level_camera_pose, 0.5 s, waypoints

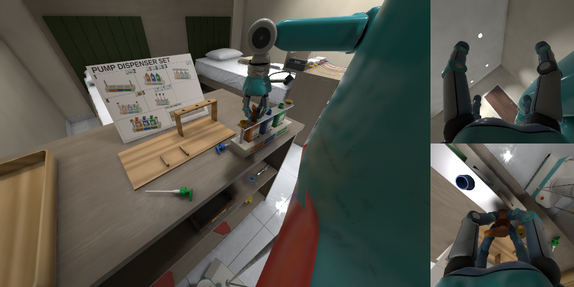R 133 248 435, 9 100 -1, -79 6 -61, 20, tips 0 -16 122, 17 0 122, 0 17 122, -16 0 122. L -185 -281 -72, 81 -57 -12, -3 17 -98, 126, tips 0 73 123, 73 0 123, 0 -73 123, -73 0 123. Base. Head -52 41. Camera 1178, 0 66 75, 100 0 0
R533562359509600499421506439020t500500500i500500500m500500500r500500500 L454430232581443488497517402126t500500500i500500500m500500500r500500500 B500500500 E500500

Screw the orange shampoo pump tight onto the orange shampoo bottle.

R534562359497600501420499440005t500514492i480500489m500480488r519500489 E501500
